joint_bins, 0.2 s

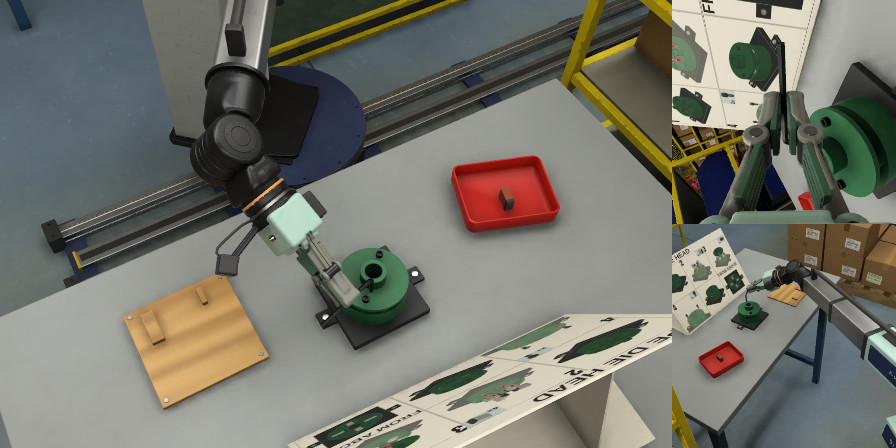R joints 80 86 167 167 55 -54 19, 363 -876 111, 76 -42 -50, -43 25 -87, 4. Torso joints 650. Base. Camera 461 -1327 944, -13 55 -83, 97 24 1

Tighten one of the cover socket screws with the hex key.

129 127 129 129 128 130 128 0 128 128 128 128
